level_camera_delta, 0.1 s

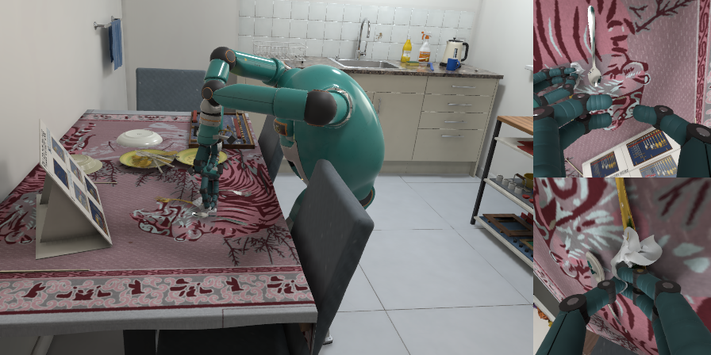R -155 669 1353, 2 81 -58, 35 54 77, 0, tips 0 -5 145, 12 3 147, -12 3 148. L -158 506 1234, -12 99 -6, -22 -9 -97, 21, tips 0 20 130, 12 -18 130, -12 -18 130. Base. Camera 690, 2 38 92, 100 -6 0

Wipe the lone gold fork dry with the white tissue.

R512504496500500500500t500512494i500490496m500487494 L500500500500500500501t500501500i500500500m500500500
